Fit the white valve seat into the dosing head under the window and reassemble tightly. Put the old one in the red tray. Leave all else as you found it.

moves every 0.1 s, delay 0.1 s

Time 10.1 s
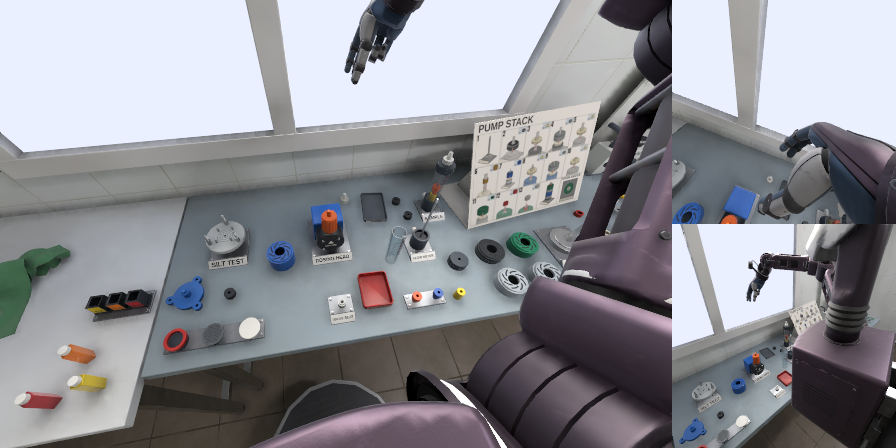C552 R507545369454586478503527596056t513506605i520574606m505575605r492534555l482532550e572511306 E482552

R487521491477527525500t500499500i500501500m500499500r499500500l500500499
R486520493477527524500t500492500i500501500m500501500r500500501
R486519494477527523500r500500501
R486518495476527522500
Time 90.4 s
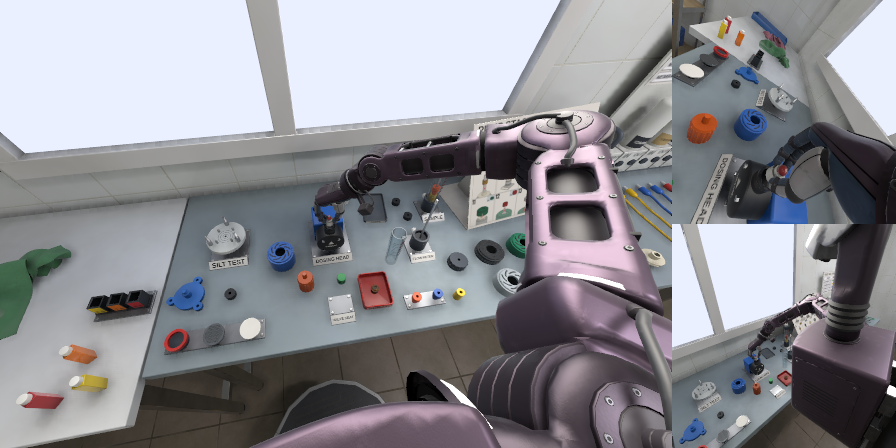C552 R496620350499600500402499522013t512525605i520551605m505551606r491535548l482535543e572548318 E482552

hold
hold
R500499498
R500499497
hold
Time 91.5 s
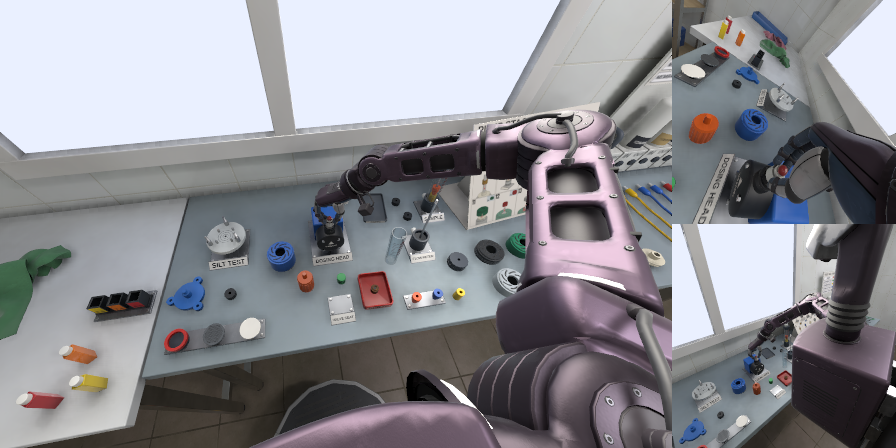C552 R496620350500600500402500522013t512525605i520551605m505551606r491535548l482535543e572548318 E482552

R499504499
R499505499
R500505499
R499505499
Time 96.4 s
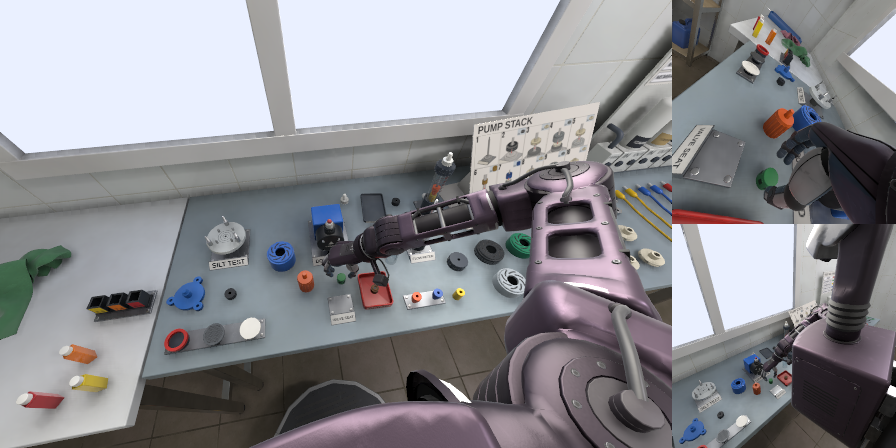C552 R503643324500600500402500521035t512515605i520563605m506563605r491534555l482533550e581562312 E482552

R500515498
R500509499
R499503499
hold
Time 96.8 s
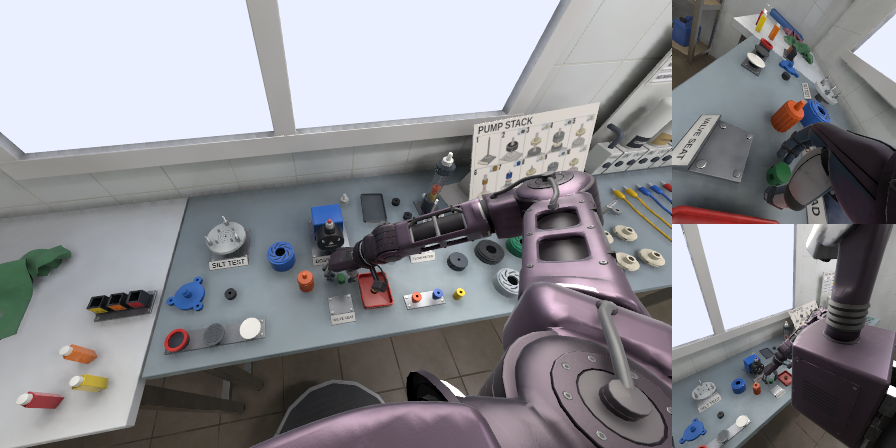C552 R503649324500600500402500521035t512515605i520563605m506563605r491534555l482533550e579566312 E482552

hold
hold
Rt500506500i500495500m500495500
hold
Ri500495500m500494500
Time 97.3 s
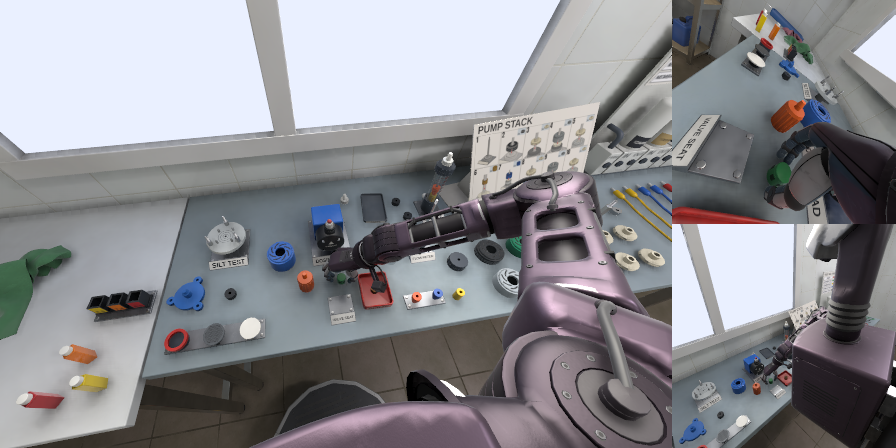C552 R503649324500600500402500521033t512517605i520562605m506562605r491534555l482533550e579566312 E482552

Rt500505500i500495500m500494500
Rt500505500i500495500m500494500
Ri500495500m500494500
Rt500499500i500495500m500499500
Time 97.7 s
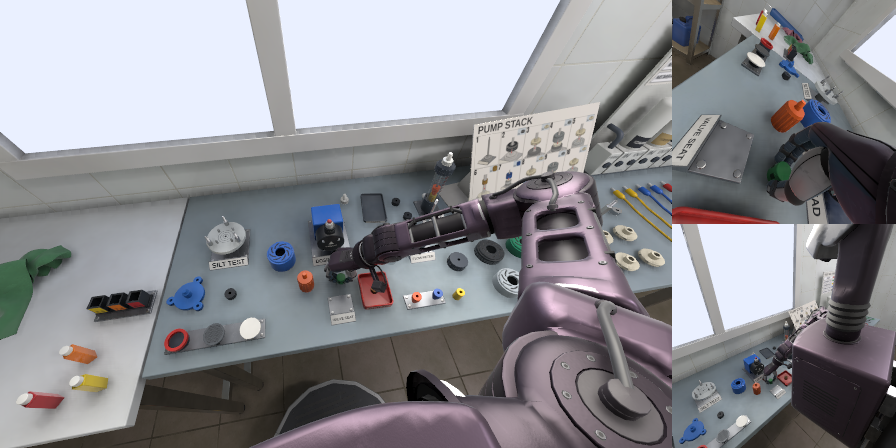C552 R503649324500600500402500521020t512523605i520555605m506555606r491534555l482533550e579566311 E482552

Ri500495500
Ri500495500
Rt501506499i500499500m500497499
Rt501511498i499498499m499495498r500500499l501500499
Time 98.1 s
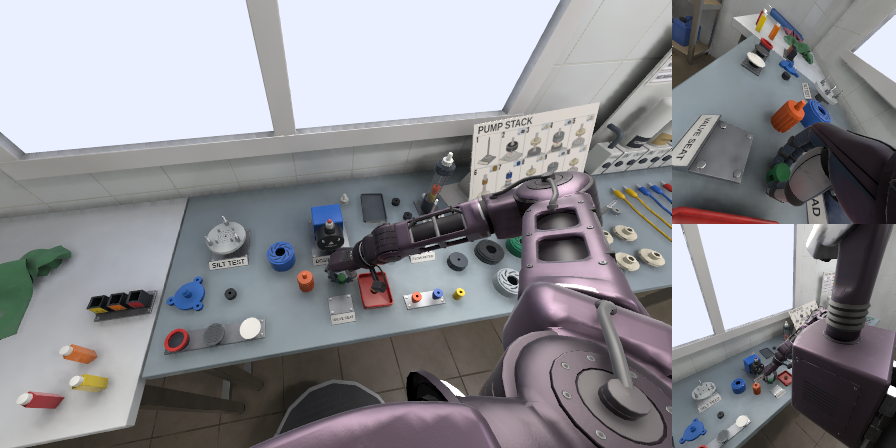C552 R503649324500600500402500521019t512521605i520550606m506554606r491534555l482533550e579566312 E482552

Rr500500497l501500498
R499494500t501510497i499496498m500495498
R499483500l500500498
R499469499r500500498l500500498e507478500
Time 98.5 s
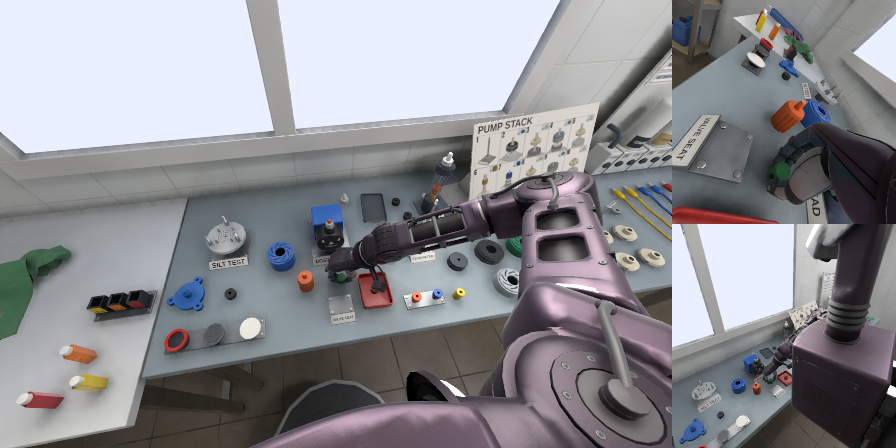C552 R503647324500600500402500521016t513523605i520551605m505553606r492534553l482533548e580564311 E482552

R499456498r500500498e509470499
R499449500t500510498m499494498r500500498l501500498e510467497
R498447502500500500500t500511498i499495499r500500498e510466496
R497451506t501513497i499494498m500493497r500500498l500501498
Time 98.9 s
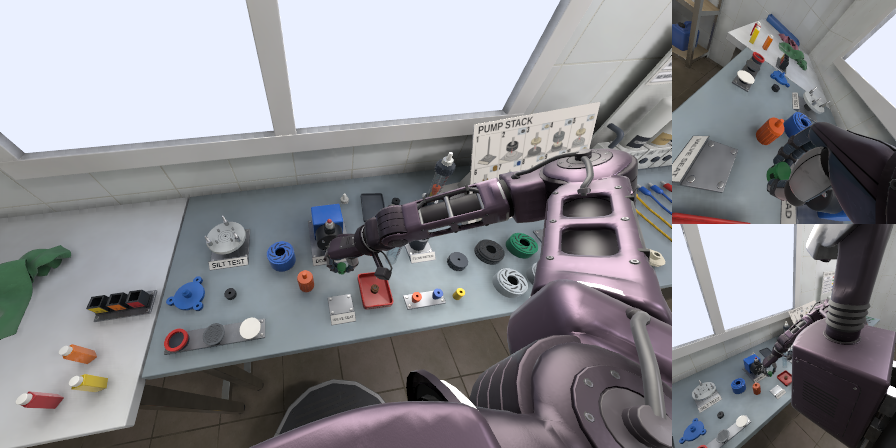C552 R503632324500600500402500522016t513523604i520551605m505553605r492534551l482533546e583555311 E482552

R495457512r500500498
R493467521r500501498l500500498
R490478528t500509498i499496499m500495499l500501498
R488488536l500501499
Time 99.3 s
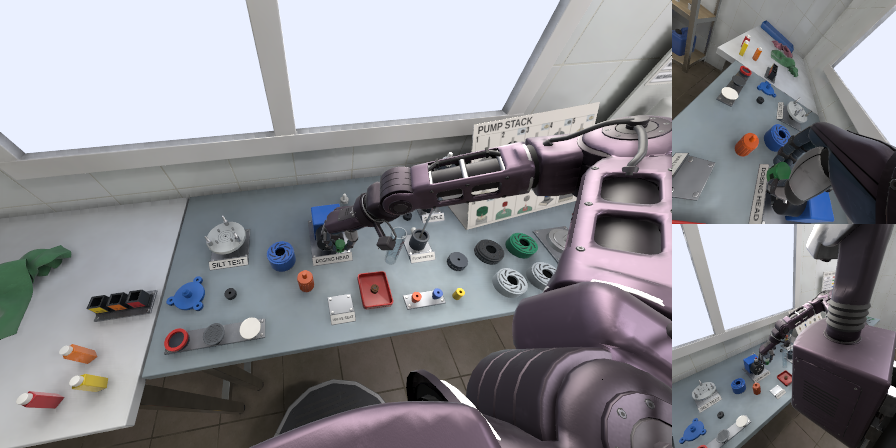C552 R502614329500600500402500522016t513523605i520551605m506553605r492534549l482534544e584544311 E482552

R486495543m499495498r500501499
R487502541t501511497m499494497
R490508530t501512497i500494498
R494510517t501513496m500493497r499501499
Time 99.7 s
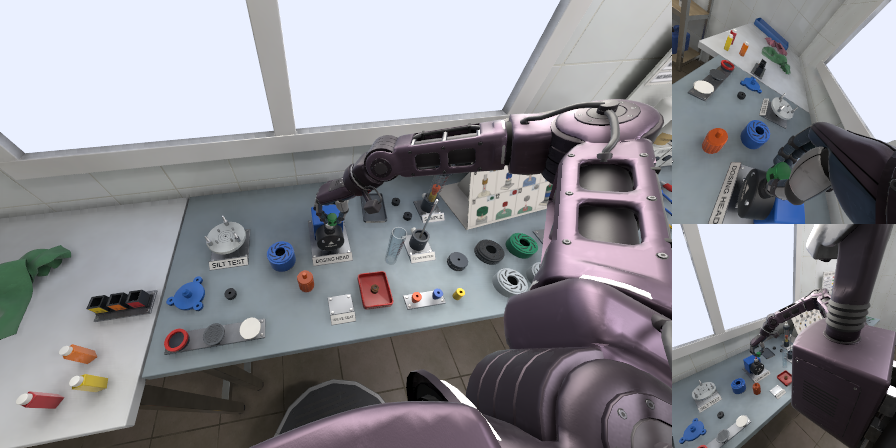C552 R497612347500600499402500521016t512523605i520551605m505553605r492535548l482535543e574545317 E482552

R497506507i499494498
R499501501t500511497i499495499m500494498
Rt500509498i499496499m500495498
hold
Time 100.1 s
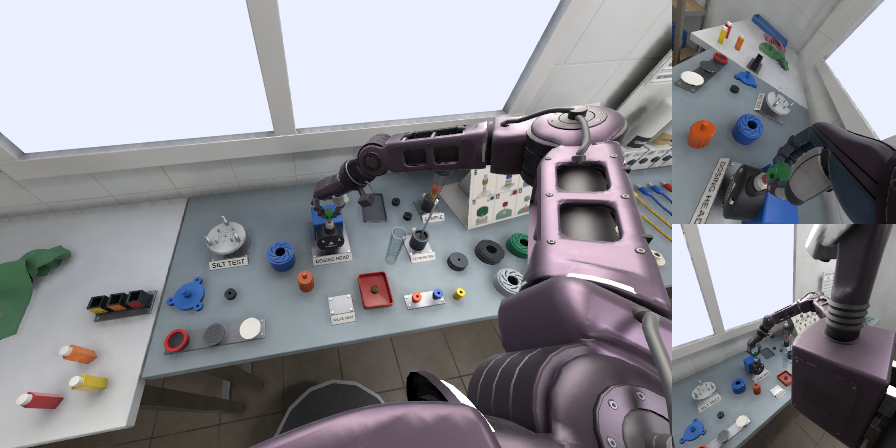C552 R496614350500600500402500521016t512523605i520551605m505553605r491536547l482535543e573546318 E482552

hold
hold
hold
R500501499
R500503499
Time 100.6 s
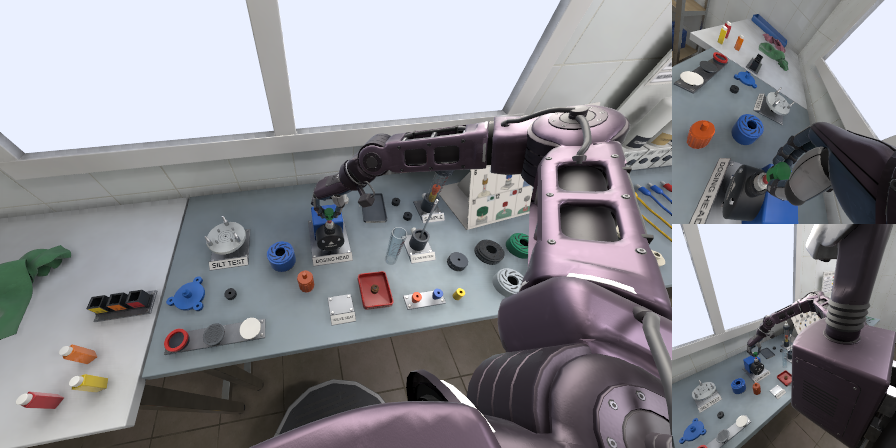C552 R496614350500600500402500521016t512523605i520551605m505553605r491536547l482535543e573546318 E482552

R499504499
R499504499
R499505498
R499506498e498501501
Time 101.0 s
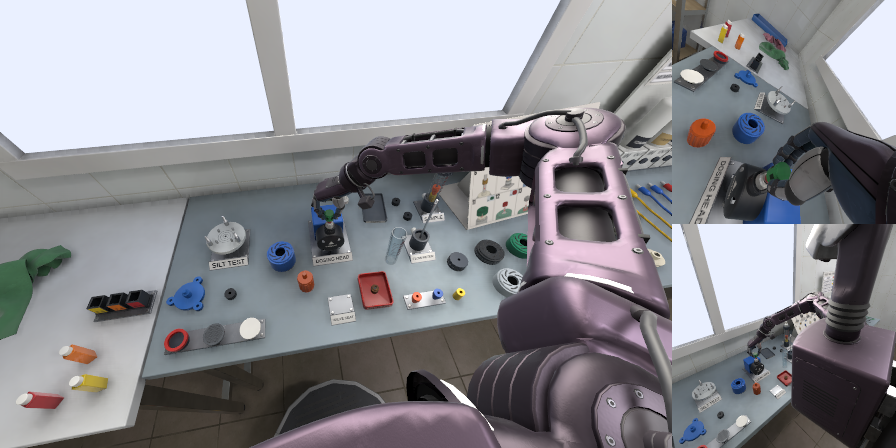C552 R496616350500600500402500522016t512523605i520551605m505553605r491536547l482535543e572547318 E482552

R499505499e498500501
R500505499e500501500
R500505499e500501500
R500505499e500502500
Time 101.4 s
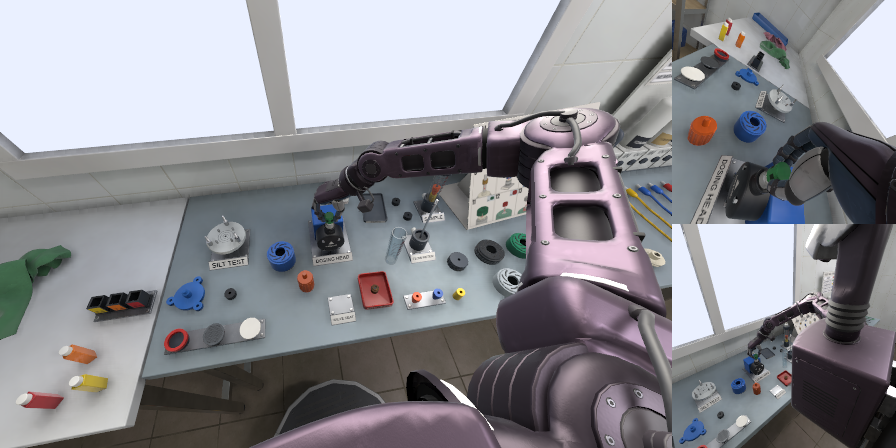C552 R496618350500600500402500522016t512523605i520551605m505553605r491536547l482535543e572547318 E482552

R499505499
R499504498
hold
hold
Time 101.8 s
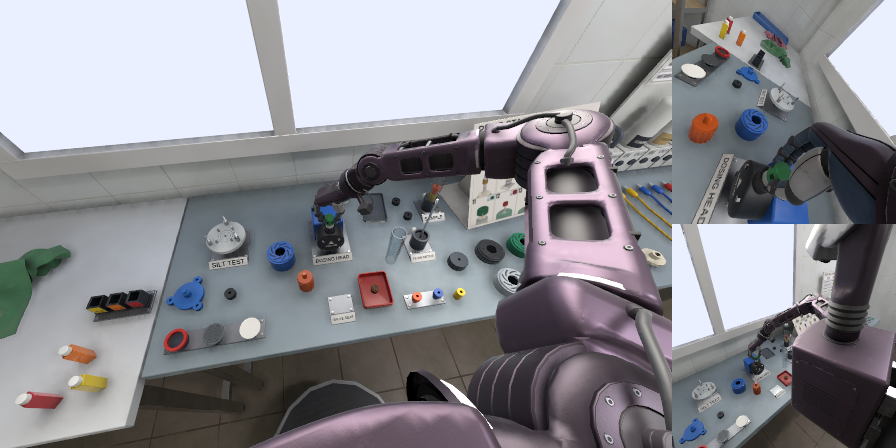C552 R496620350500600500402500522016t512523605i520551605m505553605r491536547l482535543e571548318 E482552

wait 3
R499501498
hold
hold
Rt502511497i499495498
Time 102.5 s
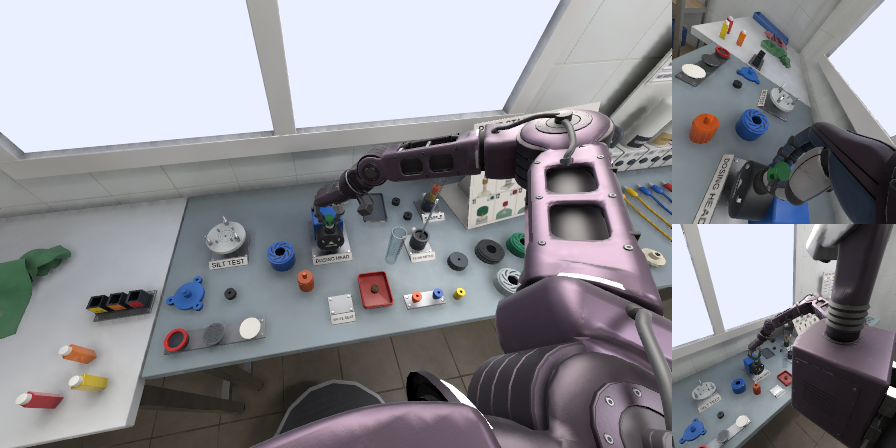C552 R496620350500600500402500522016t512523605i520551605m505553605r491536547l482535543e571548318 E482552

Rt502512497m500494498
Rt501510498i499496499m500496499
Rt500503500i500499500m500498500
Rt500499500i500501500m500501500
Rt500497500i500503500m500503500
Rt500495500i500505500m500505500
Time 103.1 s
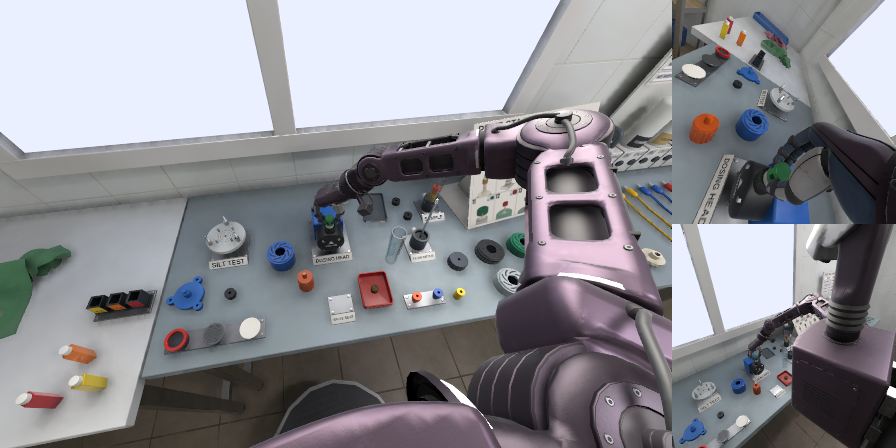C552 R496620350500600500402500522020t512521605i520552605m506554606r491536547l482535543e571548318 E482552

Rt500484499i500519500m500517499r500499504l500500501
Rt500486499i500519500m500517499r500499503l500498504
Ri500513500m500512500r500498506l500499503
Rt500497500r500500503
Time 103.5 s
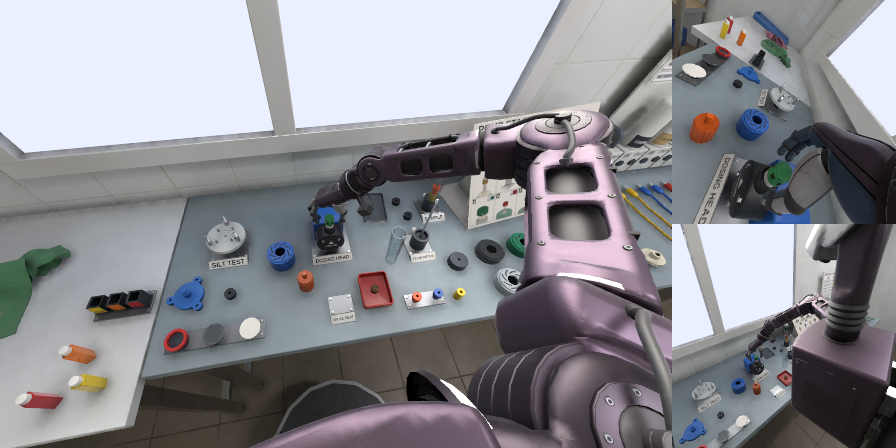C552 R496620350500600500402500522050t512508604i520570606m506570605r491535550l481533546e571548318 E482552

Rr500500503l501500501
Rl501500501
Rr500500502l500500501
Rl500500501
Rl500500501
R500497499l500500501
R499488499r500499501l500500501
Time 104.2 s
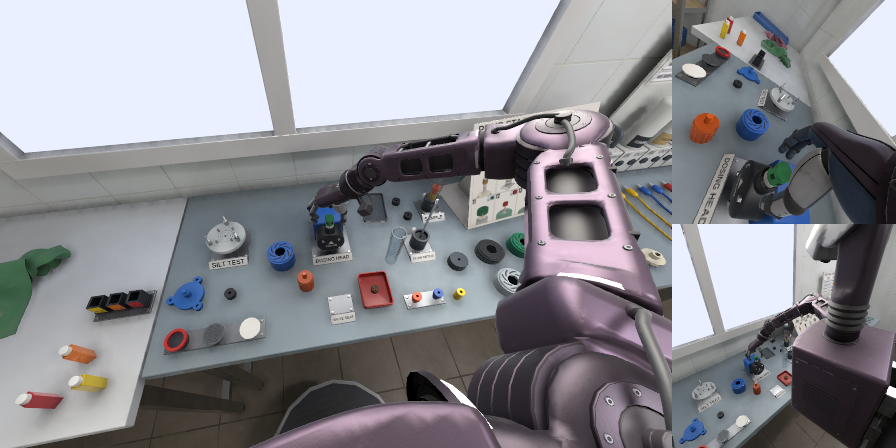C552 R496620350500600500402500522053t512506604i520572606m506573606r491534555l482533548e571548318 E482552

R498478497
R496477491l501500501
R492481483
R485491471
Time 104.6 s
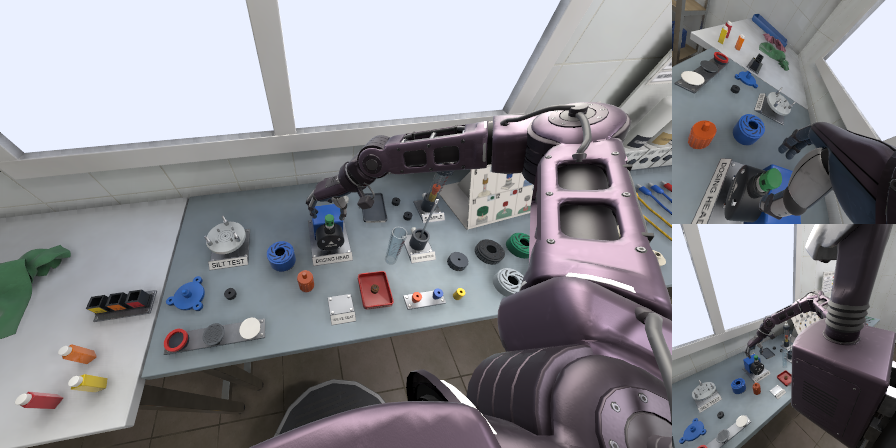C552 R495613348500600500402500522053t512506604i520572606m506573606r491534556l482533549e573543317 E482552

R480499461
R478504457l500499501
R479508459
R481514463
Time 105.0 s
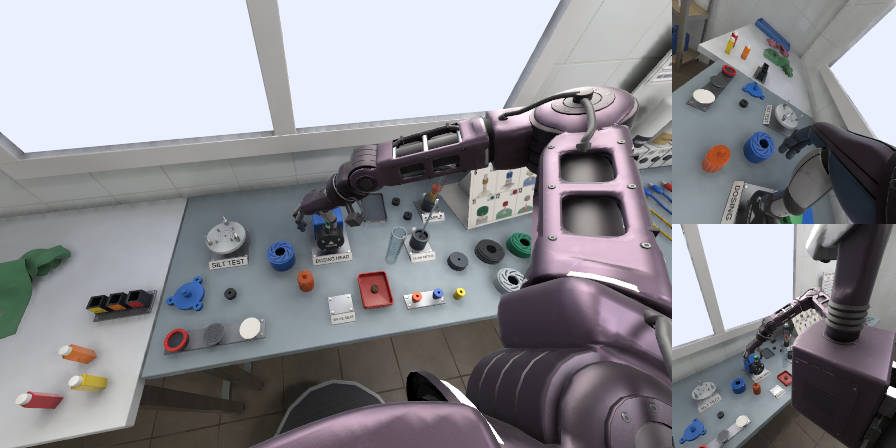C552 R487612333500600500402500521053t512506604i520572606m506573606r491533556l482533550e569542319 E482552

R484520469
R488527477
R491533484
R495534490
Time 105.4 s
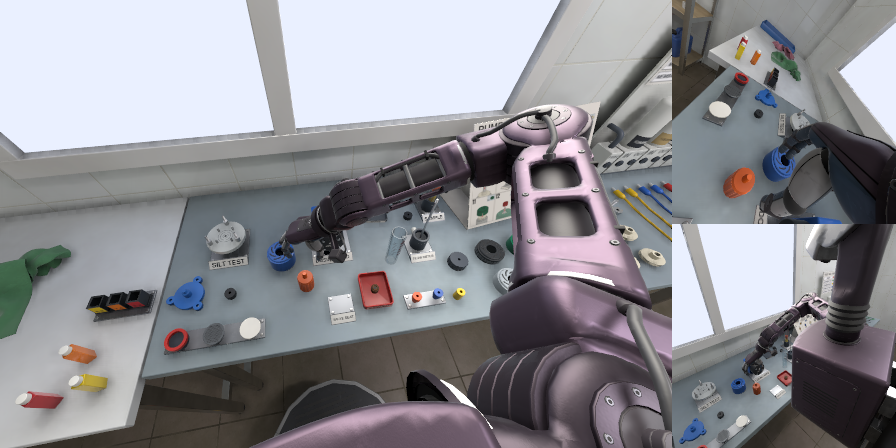C552 R482620323500600500402500521053t512506604i520572606m506573606r491533556l482532550e566549321 E482552

R498531495
R499519498
hold
hold
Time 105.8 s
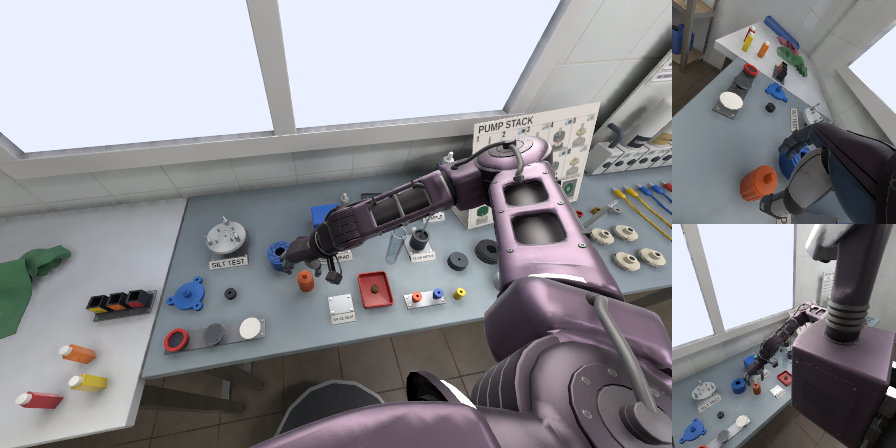C552 R481632320500600500402500522053t512506604i520572606m506573606r491533556l482532550e564559321 E482552

hold
hold
R499506499e499502500
R499513500e497507500
R499518500e497512499
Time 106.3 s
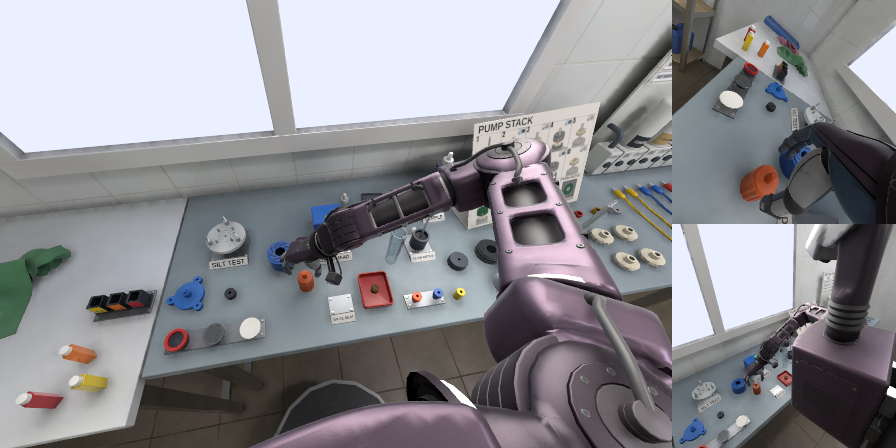C552 R481634320500600500402500521053t512506604i520572606m506573606r491533556l482532550e563561321 E482552

R500518500e498514498
R500517499e498512498
R499514499e498509499
R499508499e499506499
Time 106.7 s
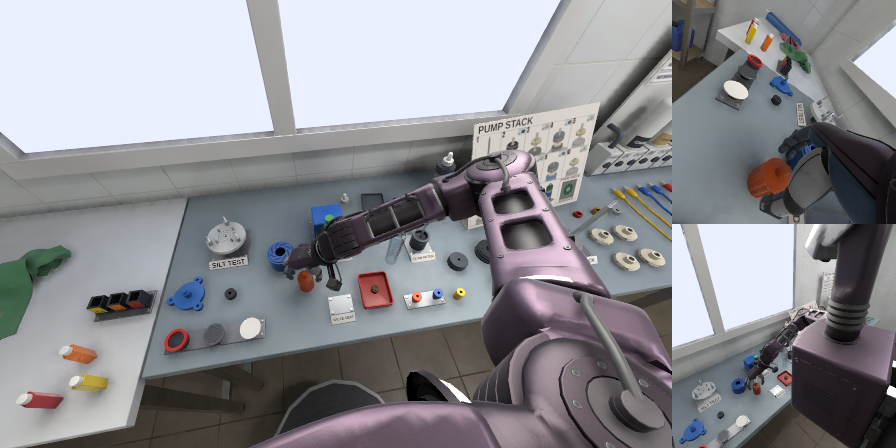C552 R481640321500600500402500521053t512506604i520572606m506573606r491533556l482532550e562565321 E482552

R499503499e501503499
Re501499500
hold
hold
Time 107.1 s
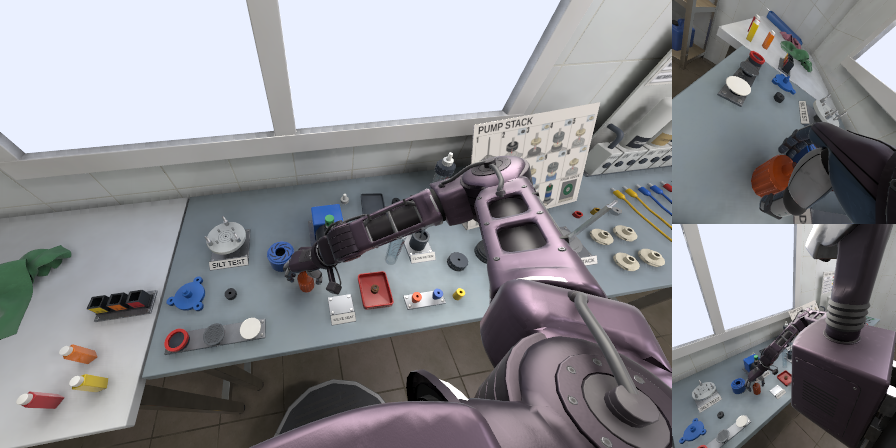C552 R481643321500600500402500522053t512506604i520572606m506573606r491533556l482532550e562566320 E482552

hold
Rt501505500i499496500m500495500
hold
Rt500505500i500496500m500495500
Rt500504500i500495500m500494500
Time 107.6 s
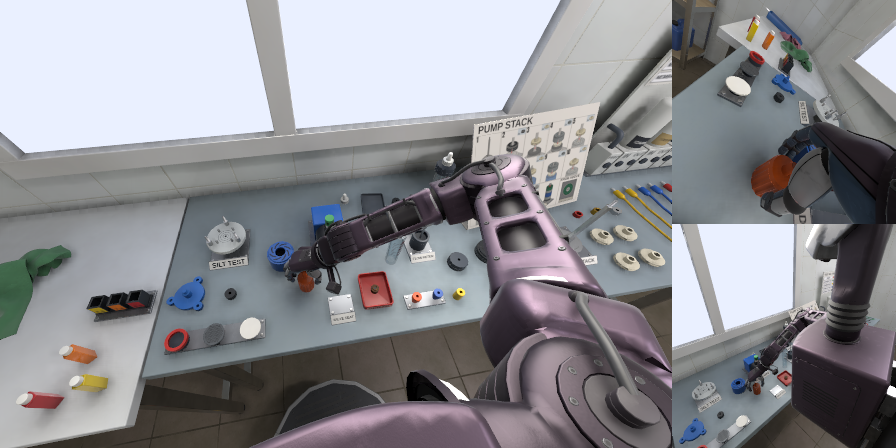C552 R481643321500600500402500522047t513510604i520569606m506569606r491533556l482532550e562566321 E482552

Rt500504500i500495500m500494500
Rt500504500i500495500m500494500
Rt500504500i500494500m500494500
Rt500499500i500494500m500499500
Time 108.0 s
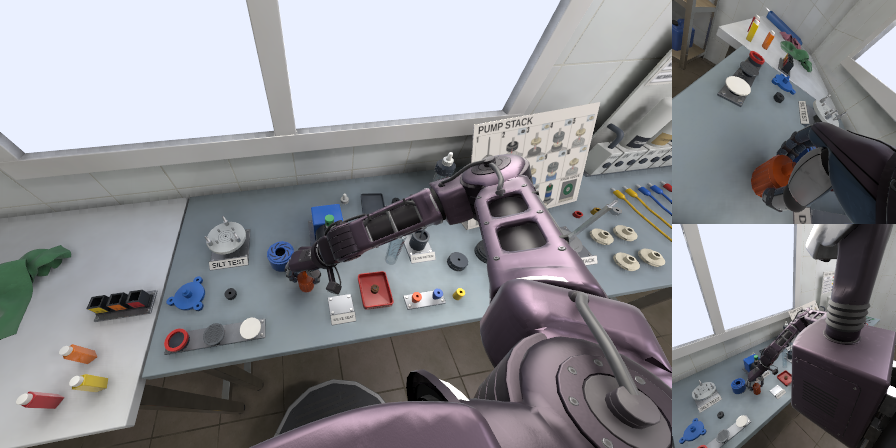C552 R481643321500600500402500522037t513514605i520563606m506563606r491533556l482532550e562566321 E482552

Rt500501500i500498500m500498499
Rt500509499i500497499m500495498r500500499l501500499
Rt501516497i499495498m499493497r500500497l501500498
Rm499493498
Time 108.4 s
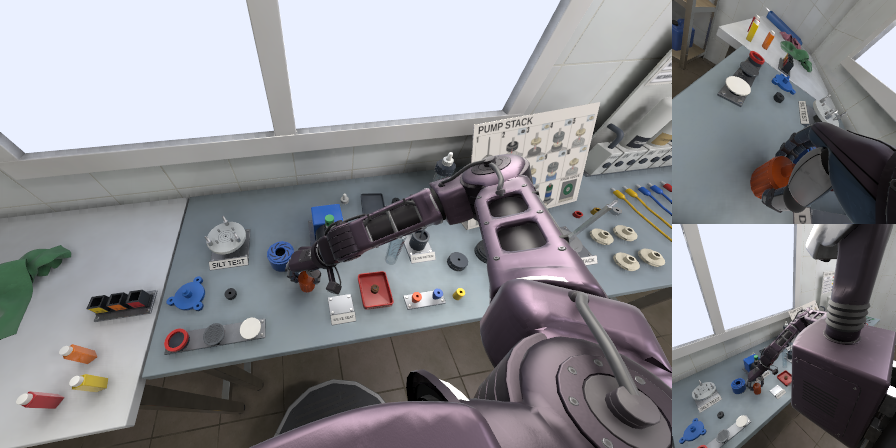C552 R481643321500600500402500522035t513513605i520560606m506561605r491533556l482532550e562566321 E482552

R499493499i499494499l501500498
R499480499m500492498r500500498l501500498
R499466499500494500500r500500498
R500455498500483500500i500493499r500500498l500500498
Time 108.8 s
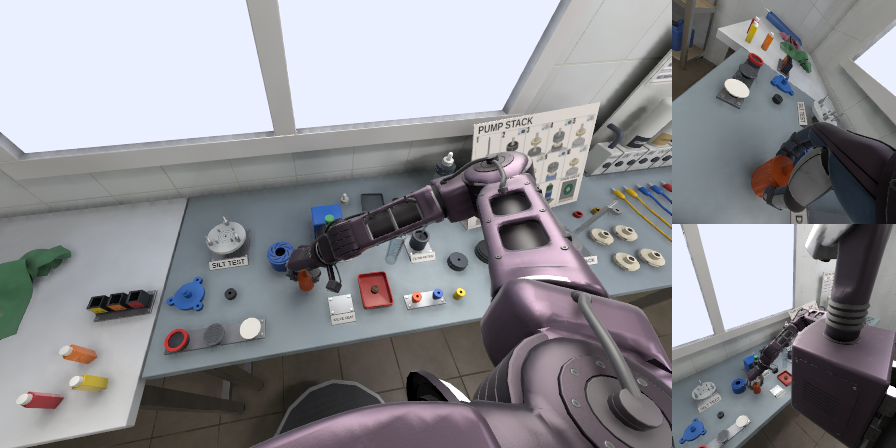C552 R481639320500600500402500522034t513515604i520561605m505561605r491533553l483532547e562564321 E482552

R500452499500475500500t501514498r500500498l500500498
R500455503501474500500t501516497i499492498m500491498r500500498e494448501
R501459506501477500500t501518496i499491498m500490497r500500498l500501498e510480495
R504463508499476500500t501519496r500501498
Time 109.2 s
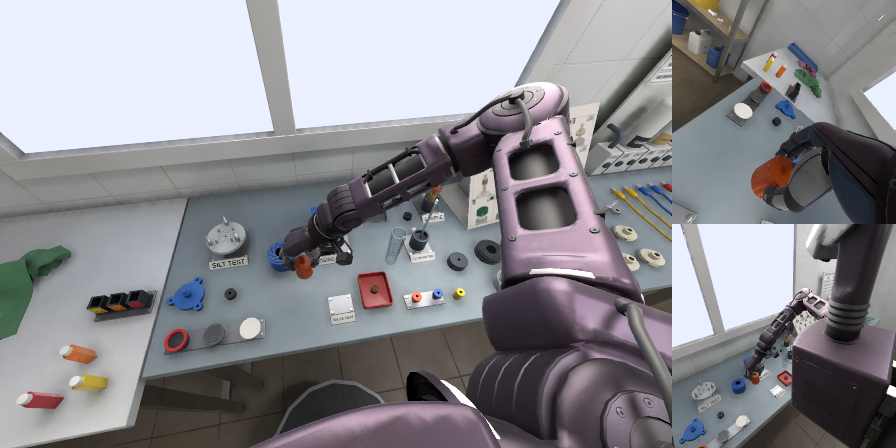C552 R481622321500600501400500493034t513514604i520560605m505561605r492533550l482533545e560541323 E482552

R508465515499475500500
R512470523500473500500r500501499l500501499
R516479532500471500500
R520489540500469499500e488511505
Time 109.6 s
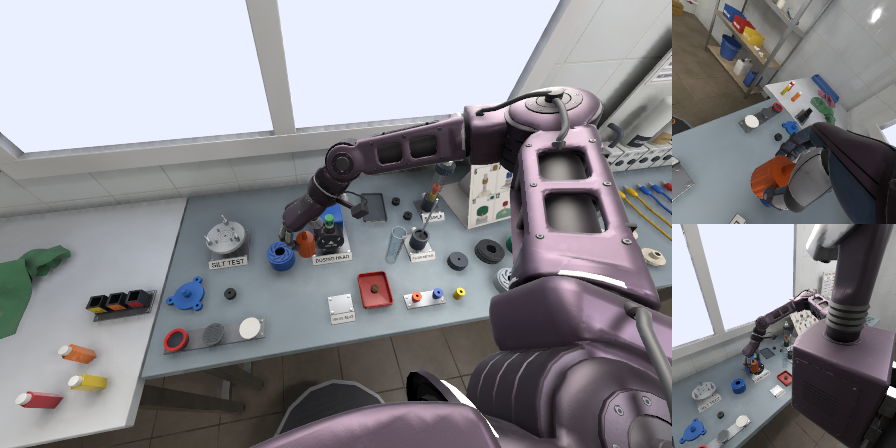C552 R484607327500600501408500460033t513514604i520560605m506561605r492534548l482534544e564543321 E482552

R523496545500468499500e477509508
R521501542500469500500r500501499l500501499e470507509
R516508531500474500500
R510509519501482499500
